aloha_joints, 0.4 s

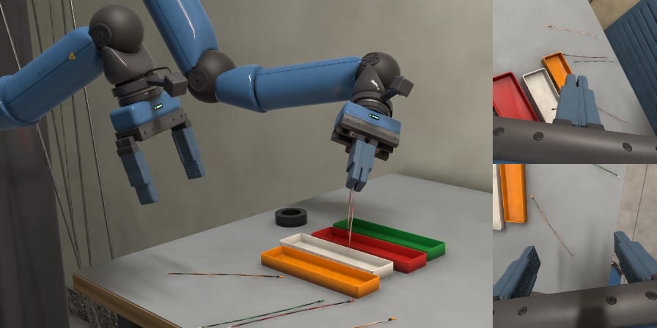R joints -30 20 98 4 -102 -171, 522 60 165, 20 20 -96, 40 -91 -10, 94. L joints 31 20 78 53 -88 132, 609 323 139, 52 -62 -58, -48 -78 41, 2. Torso joints 763. Base. Camera 1542 -420 466, -84 49 -24, 52 85 -5
[0.539, 0.355, 1.362, 0.931, -1.532, 2.309, 0.02, -0.529, 0.357, 1.712, 0.070, -1.788, -2.985, 1.00, 0.763, 0.000, 0.000, 0.000]

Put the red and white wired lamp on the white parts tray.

[0.519, 0.328, 1.364, 0.958, -1.463, 2.440, 0.06, -0.529, 0.358, 1.711, 0.070, -1.787, -2.985, 1.00, 0.763, 0.000, 0.000, 0.000]
